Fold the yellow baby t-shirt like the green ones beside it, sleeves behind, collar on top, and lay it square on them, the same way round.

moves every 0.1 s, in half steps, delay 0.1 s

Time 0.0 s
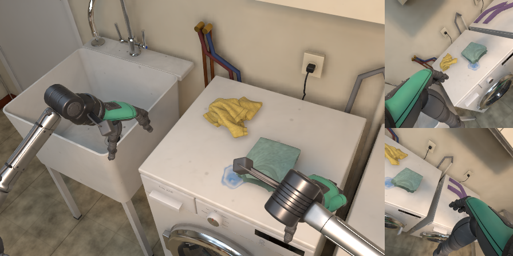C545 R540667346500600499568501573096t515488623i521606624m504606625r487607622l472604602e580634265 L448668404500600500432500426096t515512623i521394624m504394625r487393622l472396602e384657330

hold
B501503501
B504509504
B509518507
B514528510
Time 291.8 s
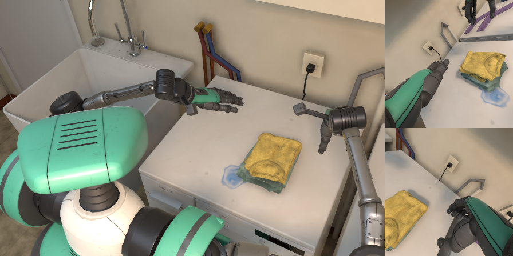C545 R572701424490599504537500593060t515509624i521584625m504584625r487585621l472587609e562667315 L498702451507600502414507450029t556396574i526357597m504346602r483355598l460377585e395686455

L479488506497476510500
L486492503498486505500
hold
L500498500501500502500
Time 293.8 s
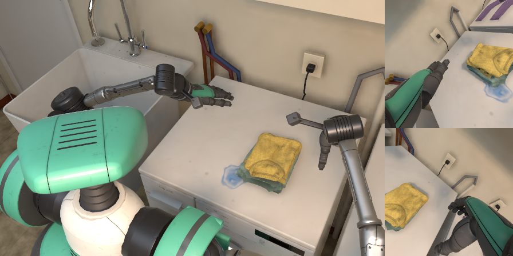C545 R569695409496600502541500591088t514495624i521598626m504598625r487598622l473597606e559669303 L493699452500600500423500436029t556396574i526357597m504346602r483355598l460377585e397683455

R493488477497502497500t500496499i500505499m500505500r500505500l499506497
R493488477
R492488475499502498500t500496499i500504499m500505500r500505500l500504498
R495490476499502496500
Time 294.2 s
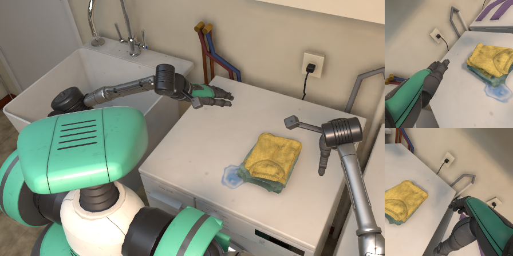C545 R568692403499600501542500591096t515490624i521604625m504604625r487604622l472602604e557669298 L493699452500600500423500436029t556396574i526357597m504346602r483355598l460377585e397683455

R497494486
hold
R500500500
hold
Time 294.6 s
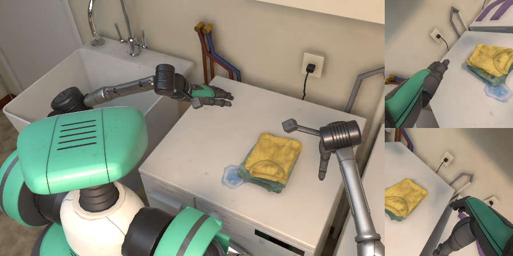C545 R568691400500600500543500590096t515488623i521606624m504606625r487607622l472604602e556670297 L493699452500600500423500436029t556396574i526357597m504346602r483355598l460377585e397683455

hold
hold
hold
hold
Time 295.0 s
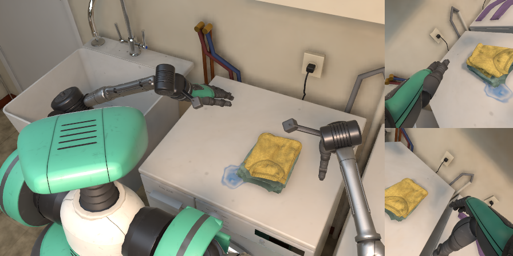C545 R568691400500600500543500590096t515488623i521606624m504606625r487607622l472604602e556670297 L493699452500600500423500436029t556396574i526357597m504346602r483355598l460377585e397683455

hold
hold
hold
hold
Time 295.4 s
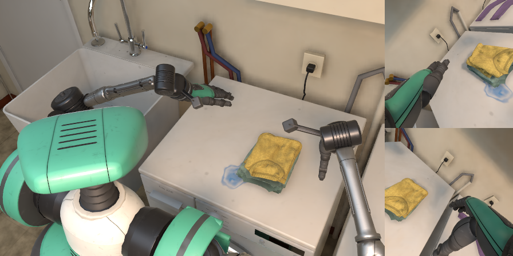C545 R568691400500600500543500590096t515488623i521606624m504606625r487607622l472604602e556670297 L493699452500600500423500436029t556396574i526357597m504346602r483355598l460377585e397683455

done
